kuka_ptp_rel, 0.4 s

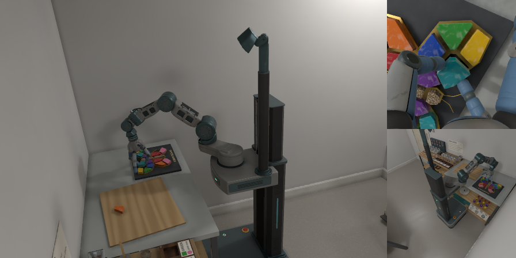R joints 56 -34 45 80 0 65 0, 543 -295 53, -16 7 -98, 91 -38 -17, 35, tips 0 -27 157, 114 0 146, 0 28 157, -115 0 146. Torso joints 574. Base. Camera 544 1517 1042, -17 -90 -41, -97 22 -8

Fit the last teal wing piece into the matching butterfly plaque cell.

PTP_REL {A1 -0.06, A2 0.21, A3 1.07, A4 0.19, A5 -0.07, A6 -1.25, A7 0.18}
GRIP(20.4)
